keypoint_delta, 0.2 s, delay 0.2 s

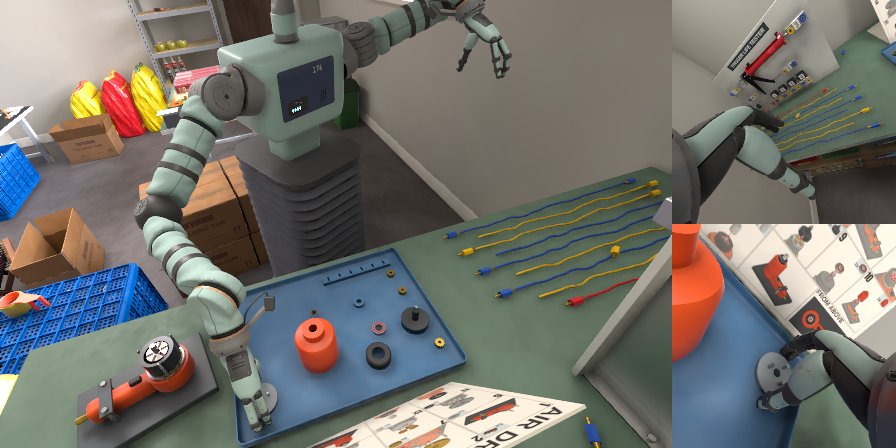R -194 593 248, 0 100 0, 32 0 -95, 64, tips 13 2 105, 20 78 106, 5 79 105. L 310 247 813, 0 100 0, -68 0 74, 81, tips 13 10 103, 18 -89 104, 3 -90 105. Base. Camera 609, -6 64 77, 100 10 0

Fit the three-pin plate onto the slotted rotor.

R500500499508499474490500528t501514499i500491500m500490500 L500500500500500499500500499 B500500500
